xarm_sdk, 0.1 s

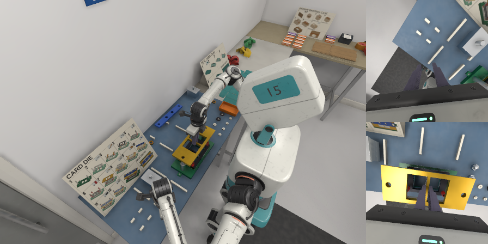R 372 0 1028, 0 0 -100, -5 -100 0, 9. L 311 385 1001, 0 0 -100, 70 -71 0, 38. Base. Camera 126 569 1896, 33 -57 -75, -86 -51 2
right.set_servo_cartesian([372.4, 0.1, 1028.2, -180.0, 0.1, -2.8])
right.set_gripper_position(58)
left.set_servo_cartesian([311.4, 384.9, 1001.2, 179.9, -0.2, 44.5])
left.set_gripper_position(249)
base.move(0.0, 0.0, 0.0)

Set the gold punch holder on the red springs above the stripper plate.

right.set_servo_cartesian([372.1, 0.5, 1022.0, -179.9, 0.1, -2.7])
right.set_gripper_position(0)
left.set_servo_cartesian([311.1, 384.7, 1001.0, 179.9, -0.2, 44.5])
